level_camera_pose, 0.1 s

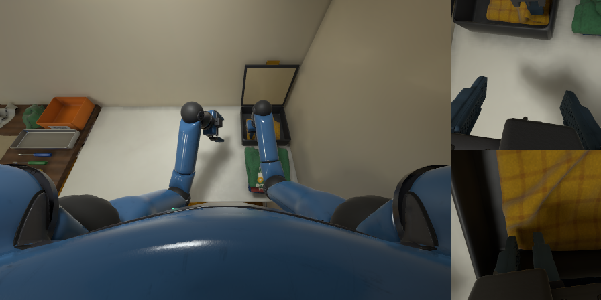R 154 699 447, 1 100 7, 100 -2 10, 20. L -22 585 406, 39 87 31, 1 33 -94, 94. Base. Head 0 63. Camera 752, 0 89 45, 100 0 0
R539675362501600507600498510020 L494646352539587531501533406094 B500500500 E500500

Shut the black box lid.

R539671362500600508600499509027
